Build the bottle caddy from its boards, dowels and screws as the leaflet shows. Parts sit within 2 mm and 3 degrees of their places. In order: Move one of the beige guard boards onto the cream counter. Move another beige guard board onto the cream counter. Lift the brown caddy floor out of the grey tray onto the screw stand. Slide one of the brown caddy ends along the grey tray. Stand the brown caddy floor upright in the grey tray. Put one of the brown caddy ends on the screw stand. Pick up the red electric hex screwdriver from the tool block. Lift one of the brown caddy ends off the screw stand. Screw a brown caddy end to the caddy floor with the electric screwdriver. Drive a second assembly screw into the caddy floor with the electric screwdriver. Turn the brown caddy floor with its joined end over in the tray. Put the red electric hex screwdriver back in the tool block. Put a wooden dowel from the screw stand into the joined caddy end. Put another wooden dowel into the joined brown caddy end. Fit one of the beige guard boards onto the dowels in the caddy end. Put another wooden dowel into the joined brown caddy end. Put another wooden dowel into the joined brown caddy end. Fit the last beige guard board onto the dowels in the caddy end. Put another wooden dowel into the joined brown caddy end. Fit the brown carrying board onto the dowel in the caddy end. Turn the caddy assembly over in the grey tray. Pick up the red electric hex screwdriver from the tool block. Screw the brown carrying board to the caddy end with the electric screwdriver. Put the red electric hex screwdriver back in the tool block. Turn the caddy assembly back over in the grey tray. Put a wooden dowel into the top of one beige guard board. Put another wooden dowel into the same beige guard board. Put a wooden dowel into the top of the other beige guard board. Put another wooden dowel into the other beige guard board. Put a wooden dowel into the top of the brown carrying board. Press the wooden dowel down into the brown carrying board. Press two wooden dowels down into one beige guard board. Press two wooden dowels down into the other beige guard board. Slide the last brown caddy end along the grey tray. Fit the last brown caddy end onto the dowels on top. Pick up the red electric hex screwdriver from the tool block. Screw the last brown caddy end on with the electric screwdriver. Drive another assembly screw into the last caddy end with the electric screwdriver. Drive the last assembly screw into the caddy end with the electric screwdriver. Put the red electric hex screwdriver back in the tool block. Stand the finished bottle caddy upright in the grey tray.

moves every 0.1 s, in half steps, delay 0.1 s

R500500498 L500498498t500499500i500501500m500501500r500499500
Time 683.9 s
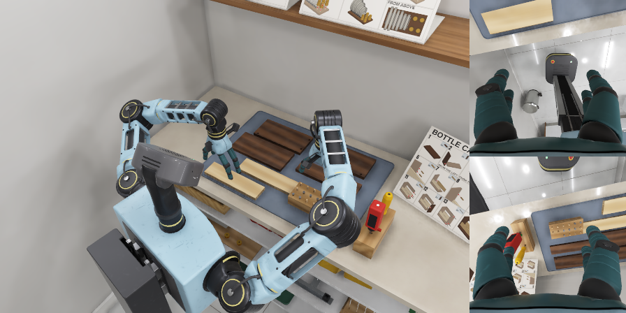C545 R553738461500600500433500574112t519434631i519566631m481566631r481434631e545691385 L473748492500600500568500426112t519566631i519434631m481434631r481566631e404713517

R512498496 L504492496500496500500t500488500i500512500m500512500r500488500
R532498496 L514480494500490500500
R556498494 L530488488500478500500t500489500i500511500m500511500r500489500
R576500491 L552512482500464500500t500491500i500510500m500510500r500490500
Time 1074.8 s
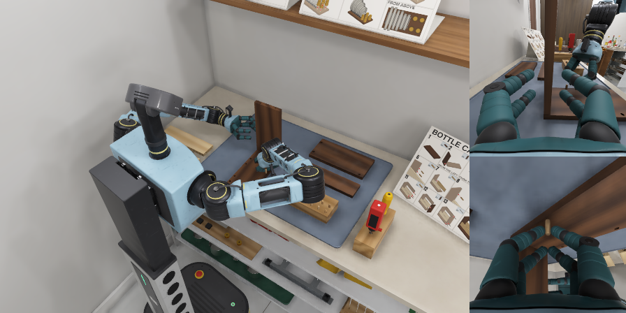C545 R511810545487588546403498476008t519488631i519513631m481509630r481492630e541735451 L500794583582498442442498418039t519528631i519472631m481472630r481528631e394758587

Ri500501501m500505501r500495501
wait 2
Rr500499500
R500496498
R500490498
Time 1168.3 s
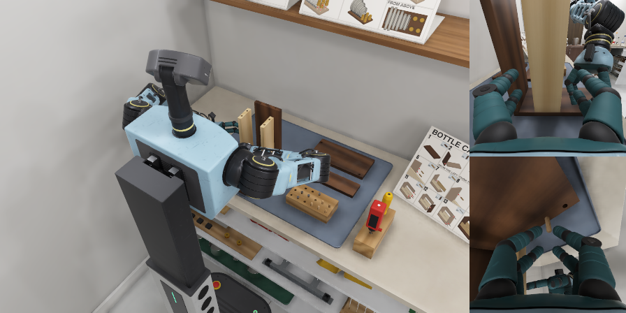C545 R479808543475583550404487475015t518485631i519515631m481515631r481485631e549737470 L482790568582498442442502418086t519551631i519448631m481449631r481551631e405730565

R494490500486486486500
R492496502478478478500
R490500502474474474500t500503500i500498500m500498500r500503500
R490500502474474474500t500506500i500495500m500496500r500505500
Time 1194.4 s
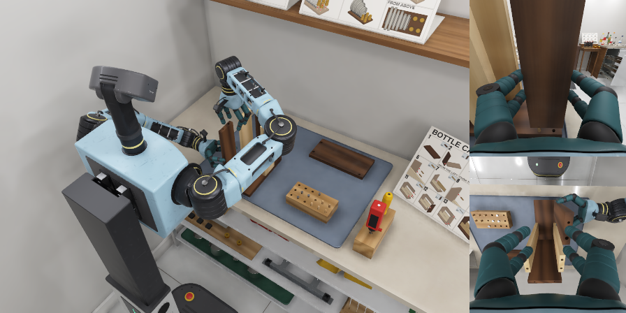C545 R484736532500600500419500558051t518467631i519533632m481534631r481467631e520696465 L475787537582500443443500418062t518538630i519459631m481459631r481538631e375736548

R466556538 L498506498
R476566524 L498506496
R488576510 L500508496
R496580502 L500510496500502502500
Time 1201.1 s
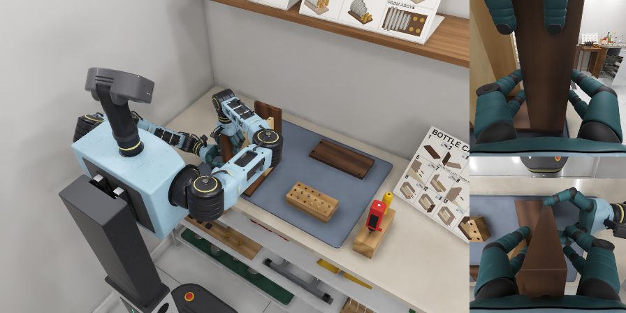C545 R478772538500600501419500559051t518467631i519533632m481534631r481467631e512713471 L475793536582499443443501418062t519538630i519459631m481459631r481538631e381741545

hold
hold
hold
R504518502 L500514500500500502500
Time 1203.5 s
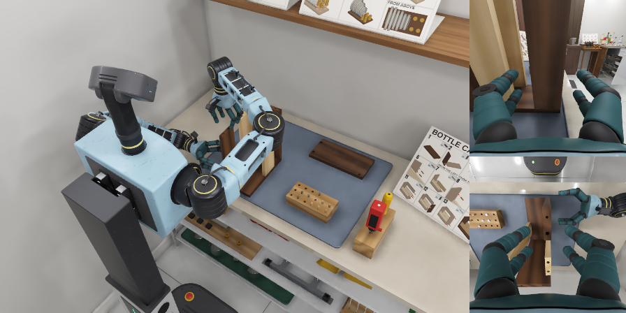C545 R478740539501600500419501559050t518467631i519533632m481534631r481467631e513698471 L465793544582498444444501417086t519551631i519448631m481449631r481551631e373740546

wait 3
R500500496
hold
R500500494
hold
hold
R500500496
hold
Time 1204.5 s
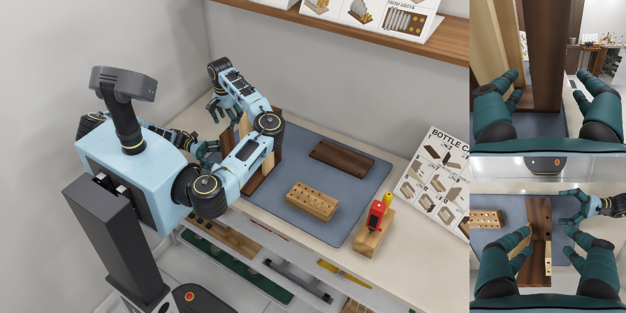C545 R478740538501600500419501559050t518467631i519533632m481534631r481467631e513698471 L465793544582498443443501418086t519551631i519448631m481449631r481551631e373740546

R504498498502506502500t500488500i500512500m500512500r500488500 L500490496506502496500
R512496500506516504500t500482500i500518500m500518500r500482500 L500476496516502488500
R524492502512526506500e524498480 L500458498528502480500e486480512
R532490502518536508500i500510499 L500444498536502472500e482472514
R542486502520546510500 L500432498544504466500
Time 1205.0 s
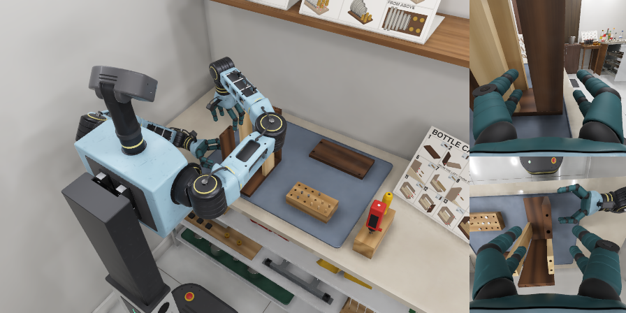C545 R479740539499600503424498565080t518451632i519547632m481547632r481453631e514698470 L465790543582498443443511418086t519551631i519448631m481449631r481551631e371738547

R548484504524552514500 L500422496552506462500
R554482504524558516500 L502414496558506458500
R560480502526560516500 L500410498560506454500
R562476500526562516500 L500408498560506454500
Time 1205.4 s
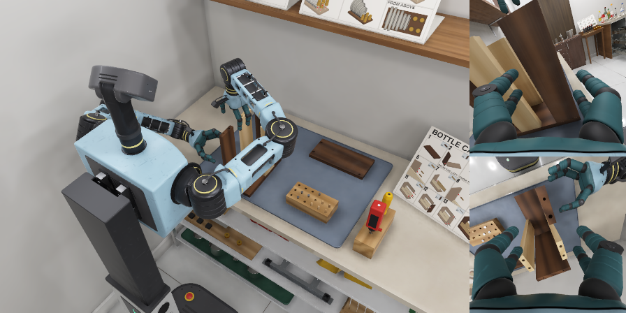C545 R487737541495598517447483583086t518449631i519551631m481551631r481449631e522699463 L465778543580498440447545428086t519551631i519448631m481449631r481551631e366732550

R566474496528562516500 L500408498560506452500
R566472496528560518500 L500406498560506452500
R568474496528560518500 L500408496560506452500
R570474497528558520500e530506446 L500406498558506450500
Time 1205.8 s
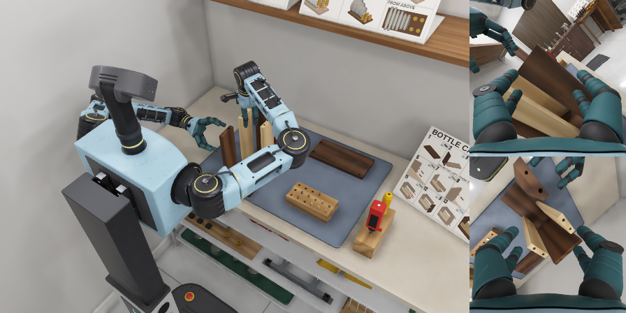C545 R498733541495594534482465592086t518449631i519551631m481551631r481449631e529700453 L465762544578498437463580453086t519551631i519448631m481449631r481551631e360726551

R570476499530558522500 L500408498558506450500
R570478505534556522500 L500408498556506448500
R572484509536554524500 L500408498556506448500
R572488515538550526500 L500408496556506448500
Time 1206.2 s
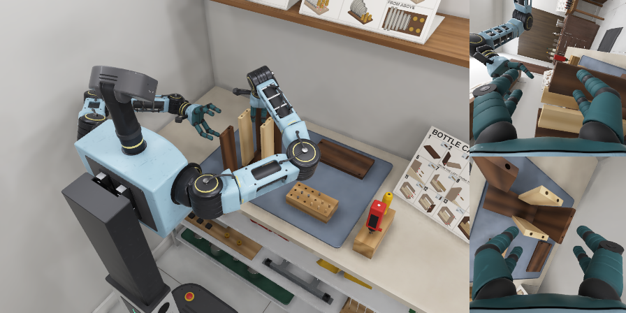C545 R510729542499586551519450584086t518449631i519551631m481551631r481449631e534702444 L465746544575499434489598485086t519551631i519448631m481449631r481551631e357722551

R576492519540548526500 L500408496556506448500
R576492521544546526500 L500410498556506448500
R580496521546546526500 L500410498556508448500
R582496519548542526500 L514426494556506446500e520486510
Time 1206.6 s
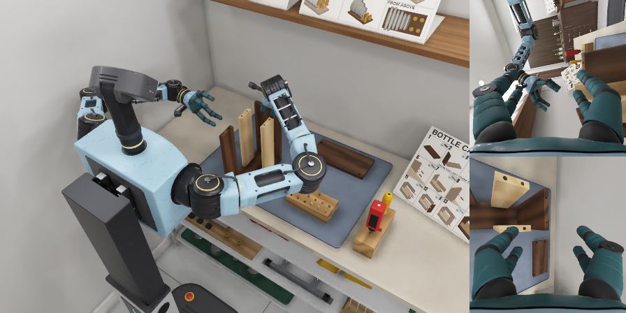C545 R523727546504572569549438561086t518449631i519551631m481551631r481449631e537707436 L465731543572499431520596519086t519551631i519448631m481449631r481551631e355719552

R584498517550540526500 L540454486554506446500
R586498511554536528500e502538458 L564480478552506444500
R588498503556534528500 L578494475550506444500
R588496491558528526500 L580498473550506444500
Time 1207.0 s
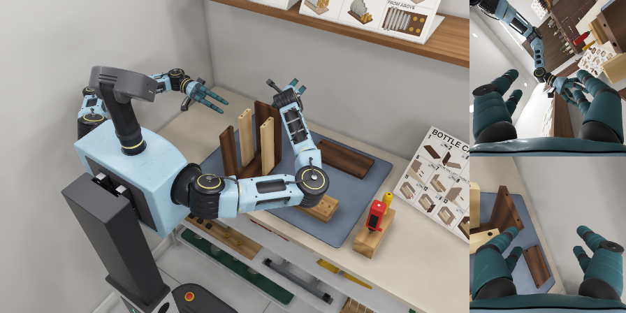C545 R537726550513551585571436528086t518449631i519551631m481551631r481449631e538714429 L470721542569499428549574546086t519551631i519448631m481449631r481551631e361718554

R584494477560524526500 L578500473550506444500
R574496463564514526500 L574500475548504448500
R564498448564504526500 L568500478544504452500
R543506432562492524500 L558498480538502458500
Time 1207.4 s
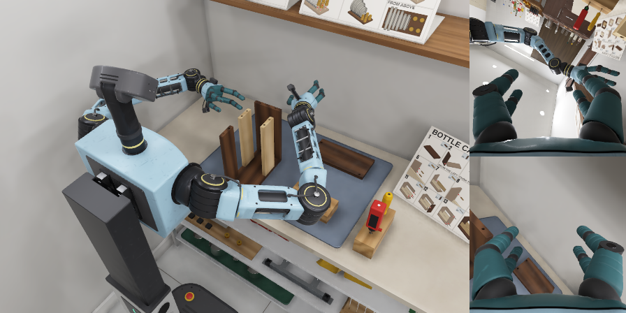C545 R553724549521523595583445495086t518449631i519551631m481551631r481449631e537722420 L484721538565499424571538560086t519551631i519448631m481449631r481551631e375722554

R519516416556478524500 L548500484532502464500
R491528406546462524500 L538500486524500472500
R463540398534450524500e501460430 L526500490518500480500
R443550392518442524500e502454438 L516498492512500486500
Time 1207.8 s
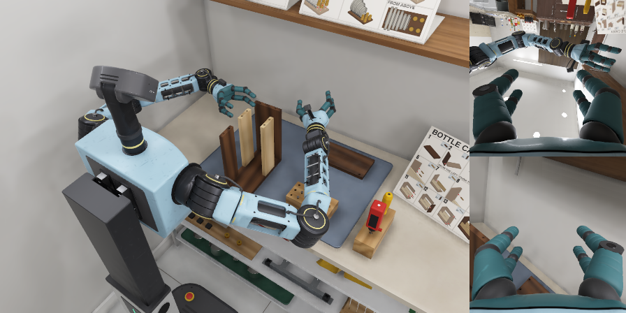C545 R557726536509493599592461489086t518449631i519551631m481551631r481449631e534727406 L493721535563500423577508563086t519551631i519448631m481449631r481551631e385724553

R427562391504436522500
R421566393492434522500
R421570397482436520500
R427568403476440520500
